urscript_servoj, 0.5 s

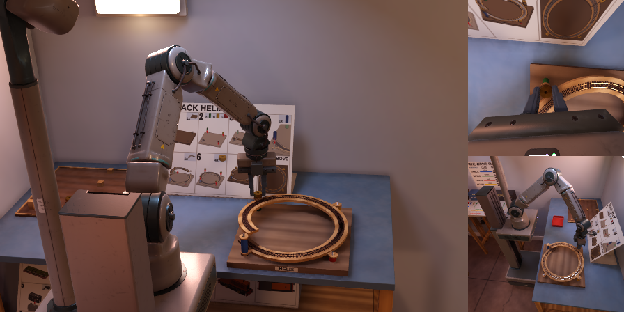R joints -4 44 -32 101 32 45 -54, 557 -168 84, 0 0 -100, 17 -99 0, 23. Torso joints 594. Base. Camera -1141 -486 1039, 88 20 -44, 20 -98 -5
servoj([-0.0759, 0.7703, -0.5585, 1.7565, 0.5601, 0.7775, -0.9385])
rq_move(201)
set_torso([0.594])
set_base([0.000, 0.000, 0.0000])

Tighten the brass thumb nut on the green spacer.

servoj([-0.2401, 0.8655, -0.8089, 1.7529, 0.7914, 0.8852, -0.0492])
rq_move(213)
set_base([0.000, 0.000, 0.0003])
